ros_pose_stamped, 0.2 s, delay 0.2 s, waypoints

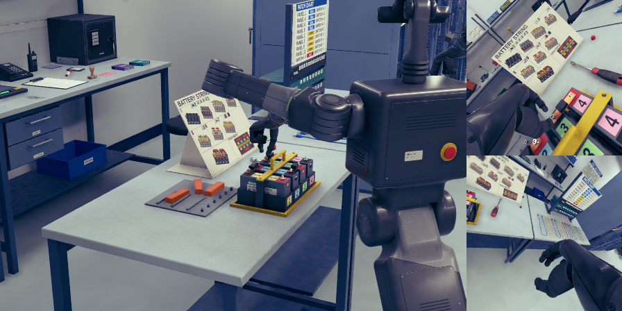R 370 -370 353, 1 0 -100, 99 17 1, 32, tips 15 24 124, 24 71 126, 6 70 125, -10 40 66, -22 39 60. L 505 199 138, 6 2 -100, -92 -39 -7, 6, tips 16 -31 124, 16 -62 126, 6 -42 71, -10 -40 62, -22 -40 58. Base. Camera -1399 940 792, 90 -30 -31, -31 -95 0
right_pose: {position: {x: 0.3698, y: -0.3702, z: 0.3526}, orientation: {x: 0.644, y: 0.765, z: 0.002, w: 0.002}}
right_gripper: {position: 0.0318}
right_thumb: {thumb_x: 0.0147, thumb_y: 0.0238, thumb_z: 0.1242}
right_index: {index_x: 0.0241, index_y: 0.0707, index_z: 0.1256}
right_middle: {middle_x: 0.0060, middle_y: 0.0704, middle_z: 0.1255}
right_ring: {ring_x: -0.0096, ring_y: 0.0401, ring_z: 0.0657}
right_little: {little_x: -0.0215, little_y: 0.0389, little_z: 0.0596}
left_pose: {position: {x: 0.5051, y: 0.1986, z: 0.1378}, orientation: {x: -0.835, y: 0.550, z: -0.019, w: 0.028}}
left_gripper: {position: 0.0060}
left_thumb: {thumb_x: 0.0155, thumb_y: -0.0311, thumb_z: 0.1242}
left_index: {index_x: 0.0159, index_y: -0.0621, index_z: 0.1258}
left_middle: {middle_x: 0.0063, middle_y: -0.0421, middle_z: 0.0713}
left_ring: {ring_x: -0.0103, ring_y: -0.0404, ring_z: 0.0621}
left_little: {little_x: -0.0215, little_y: -0.0396, little_z: 0.0576}
base: {forward: 0.0000, left: 0.0000, turn_left: 0.000}

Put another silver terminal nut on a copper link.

right_pose: {position: {x: 0.3691, y: -0.3697, z: 0.3529}, orientation: {x: 0.641, y: 0.768, z: 0.003, w: 0.003}}
right_gripper: {position: 0.0319}
right_thumb: {thumb_x: 0.0148, thumb_y: 0.0238, thumb_z: 0.1248}
right_index: {index_x: 0.0241, index_y: 0.0709, index_z: 0.1257}
right_middle: {middle_x: 0.0069, middle_y: 0.0705, middle_z: 0.1255}
right_ring: {ring_x: -0.0104, ring_y: 0.0402, ring_z: 0.0657}
right_little: {little_x: -0.0212, little_y: 0.0390, little_z: 0.0591}
left_pose: {position: {x: 0.4790, y: 0.2867, z: 0.1532}, orientation: {x: -0.835, y: 0.549, z: -0.018, w: 0.026}}
left_gripper: {position: 0.0071}
left_thumb: {thumb_x: 0.0154, thumb_y: -0.0312, thumb_z: 0.1242}
left_index: {index_x: 0.0157, index_y: -0.0621, index_z: 0.1258}
left_middle: {middle_x: 0.0063, middle_y: -0.0440, middle_z: 0.0747}
left_ring: {ring_x: -0.0103, ring_y: -0.0403, ring_z: 0.0652}
left_little: {little_x: -0.0210, little_y: -0.0396, little_z: 0.0586}
base: {forward: 0.0000, left: -0.0002, turn_left: 0.000}
